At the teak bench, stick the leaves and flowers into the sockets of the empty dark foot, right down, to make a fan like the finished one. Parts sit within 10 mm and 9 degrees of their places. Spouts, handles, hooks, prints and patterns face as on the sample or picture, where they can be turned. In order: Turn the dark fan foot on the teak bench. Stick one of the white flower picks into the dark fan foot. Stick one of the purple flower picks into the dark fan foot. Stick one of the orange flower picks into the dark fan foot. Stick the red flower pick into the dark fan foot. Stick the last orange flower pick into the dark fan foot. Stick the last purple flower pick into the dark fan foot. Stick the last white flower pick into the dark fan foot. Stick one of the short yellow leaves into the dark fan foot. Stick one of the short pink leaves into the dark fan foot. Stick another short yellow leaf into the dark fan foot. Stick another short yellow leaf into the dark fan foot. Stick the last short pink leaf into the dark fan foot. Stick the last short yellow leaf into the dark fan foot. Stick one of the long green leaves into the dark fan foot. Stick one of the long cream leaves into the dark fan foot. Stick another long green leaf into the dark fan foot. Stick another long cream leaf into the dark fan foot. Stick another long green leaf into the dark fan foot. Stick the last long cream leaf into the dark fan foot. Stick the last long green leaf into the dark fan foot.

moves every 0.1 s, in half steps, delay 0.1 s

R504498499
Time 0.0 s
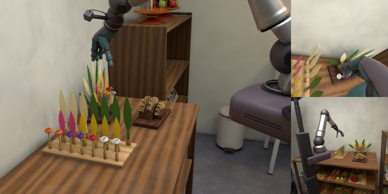C521 R459561500500600500439500579096t515488623i521606624m504606625r487607622l472604602e558473466

hold
Ri501500500r500489501l500498501
Ri502500500m501500500r500458494l502476507
Rm502500500r502437467l506446496
Rm502500500r503451448l507440467
Ri501500500l505464455
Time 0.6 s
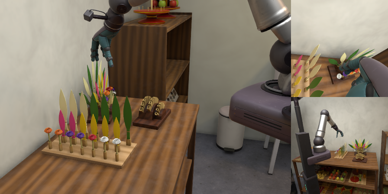C521 R459561500500600500439500579096t515488623i523605624m505606625r489548601l476560605e558473466

Rl501491466
Rl500501485
Rt500501500i500499500m500499500r500501495
R507502507t500512501i500485501m500488500
R514508520i500485501
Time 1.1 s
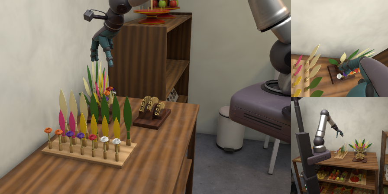C521 R459561500500600500439500579096t515489623i524604625m506605625r490540568l479539560e558473466

R527520542500496500500t500514501i500488500m500488500
R540532567500492500500t500511500m500489500
R554544589500488500500t500506500i500496500m500495500
R563552602500482500500t500503500i500497500m500495500
R568558609500478500500t500507500i500496500r500500499l500501499
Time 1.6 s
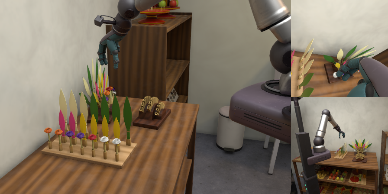C521 R465567512500600500435500576066t515507624i524587625m506588625r490540566l479539560e560473470

R569562613500474503500t500501500i500499500m500499500r500501500
R569566613500474503500m500499500r500501500
R567568612500474503500r500500501
R566568610500474500500
R568570609500474500500
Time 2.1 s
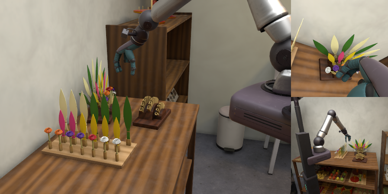C521 R479581535500600500423500563062t515508624i524585625m506585625r490540566l478539559e566476487

R566572610500474500500
R565574608501474502500
R565574608501474502500e593600633
R565576608501474502500
R563574602500478503500
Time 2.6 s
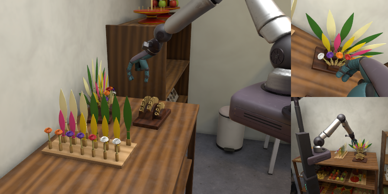C521 R492597558501600500412501547062t515508624i524585625m506585625r490540567l478539559e580491513

R559572596500482503500
R546564575501488502500
R533554550500492500500
R519538526
R508520511
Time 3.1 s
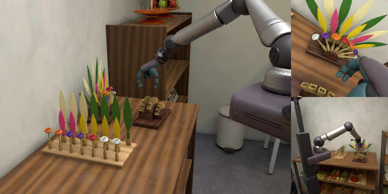C521 R501611574500600500407500538062t515508624i524585625m506585625r490540567l478539559e595512530

hold
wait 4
R502498496
R502496496
hold
hold
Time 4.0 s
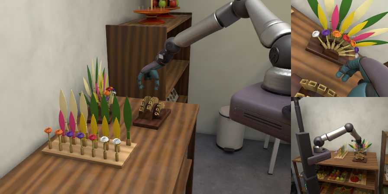C521 R502612575500600500407500537062t515508624i524585625m506585625r490540567l478539559e596515531

hold
R505512507
R508526514
R510542517
R508550514
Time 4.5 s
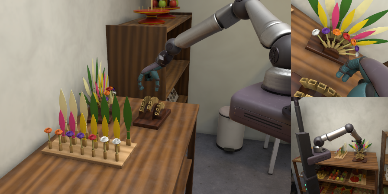C521 R503615577500600500407500537062t515508624i524585625m506585625r490540567l478539559e596517532

R506558505
R503560500503500500500
R502554499
R500544497
R500526497
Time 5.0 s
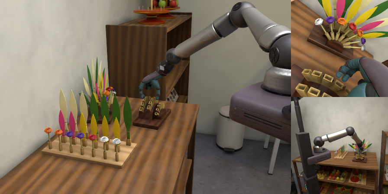C521 R503626578500600500407500537062t515508624i524585625m506585625r490540567l478539559e594525534

hold
R502502499
hold
hold
Rt502515500i498489500m498490500
Rt501519502i500494502m497493503
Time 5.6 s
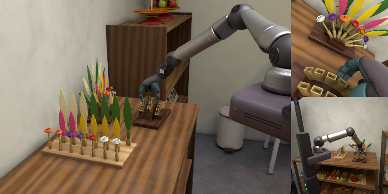C521 R503629578500600501407500537061t515509624i523585625m506585625r490540567l478539559e594527535

Rt502521500i500491501m498490500
Rt502523498i500490500m499489499
Rt502528495i500487499m500486496
Rt501528495i499485498m500486496
Rt500529494m500486496
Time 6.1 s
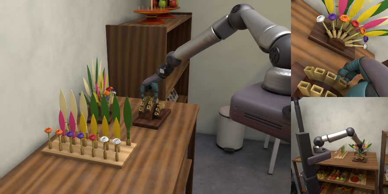C521 R504629578500600500407500537042t516521627i524578627m503578627r490540567l478539559e594527535

Rt498529494
hold
hold
R502500503501506502500
R504500509501510502500
R507500517501516502500
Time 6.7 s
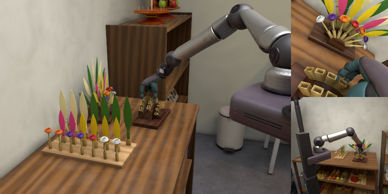C521 R503629578500600500408500538042t515521627i523578627m502578627r490540567l478539559e593527535

R510500527500522500500
R511500536500526500500
R513500542501528502500
R514500544501528502500
R515500546503528500500
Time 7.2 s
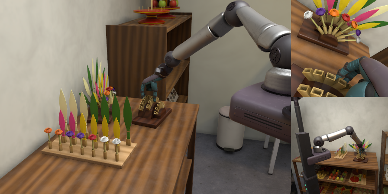C521 R504629582500600499414500550042t513520627i524577627m503578627r490540567l478539559e588523533

R515500546503528500500
R514500544503528500500
R517500544503528500500
R517500544503528500500
R518500546503528500500
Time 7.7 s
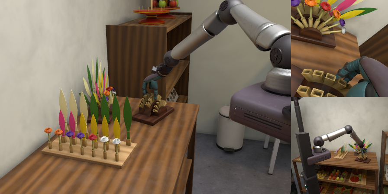C521 R505629590500600500424500565042t512520627i524576627m503578627r490540567l478539559e581521531

R518500546501528502500
R517500544500528500500
R518500546502528499500
R517500544502528499500
R517500544503528500500
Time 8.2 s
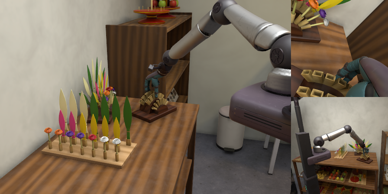C521 R507629598500600499437500578042t512520627i524576627m503578627r490540567l478539559e574521528

R516500540503524500500
R514500534503520500500
R512500523503514500500
hold
hold
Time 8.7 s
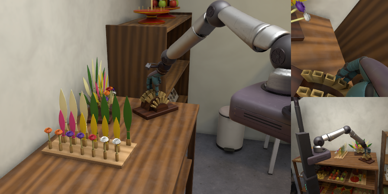C521 R509629605500600500449500586042t511520627i524575627m503578627r490540567l478539559e569523527

hold
R506500501500502500500
hold
R504500499
R504500499
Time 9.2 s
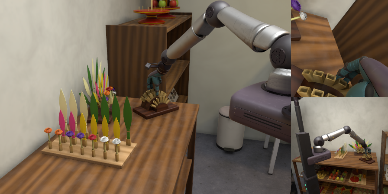C521 R509629606500600500451500587042t511520627i523576627m502578627r490540567l478539559e569524527

R504494499t501515498i499493499m500493498
R504486499t500499500i500499500m500499500
R504470492501502502500t500497500i500502500m500502500
R508454480502504503500t500496500i500503500m500503500
R510446459503512508500t501489498i500507499m501509499
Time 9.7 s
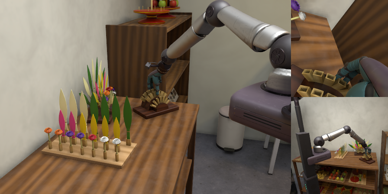C521 R510627606500600500451500587046t511518627i523578627m502580627r490540567l478539559e569522526

R513452439503522515500t504486497i500495499m504497498
R515458425504532519500t504492497i500511498m504498498
R519464420505538524500t502495499i500502499m502499499r500500499
R522466420506542525500t501502500i500503499m501504500
R523468422504542527500t500502500
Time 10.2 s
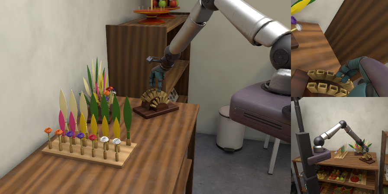C521 R511618594490599503466493594064t515506624i524587626m506582625r490540566l478539559e559506513

R523468422505542528500m500502500
R523470422506542525500
R522470420506542525500e419496373
R520470422506542525500e428502372
R519470420507542527500e438508375
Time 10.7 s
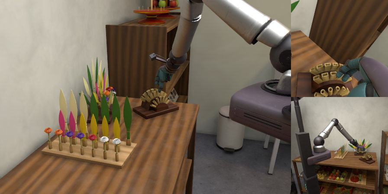C521 R515612578474596513497486599062t515508624i524585625m506586626r490540566l478539559e541499489

R519470420507542527500
R521472419506542525500
R521472419506542525500
R521472419506540525500
R521472419506536523500
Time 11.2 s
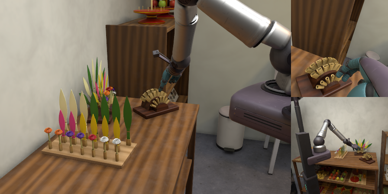C521 R518606562462588527530484594062t515508624i524585625m506586626r490540566l478539559e530501462

R518474426504528517500
R513478439503518510500
R510484459
R507492478500504503500
hold
